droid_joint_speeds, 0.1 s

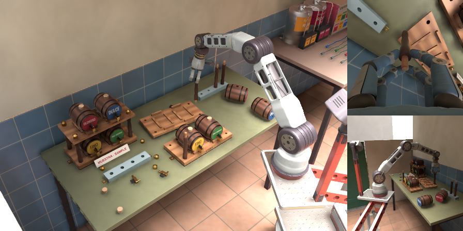R joints 58 40 72 8 61 -142, 697 -573 212, 17 -3 -98, 16 99 0, 16, tips 19 -16 145, 18 16 145, -18 5 141, -18 -5 141. Torso joints 366. Base. Camera 925 1134 1329, -5 -78 -63, -100 6 0

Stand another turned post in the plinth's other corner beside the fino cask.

[-0.33, -0.23, 0.36, -0.03, -0.18, 0.33, 0.99, 0.000, 0.000, 0.000, 0.000, 0.000, 0.000, 0.000, 0.000, 0.000, 0.000, 0.000, 0.000, 0.000, 0.000, 0.000, 0.00]
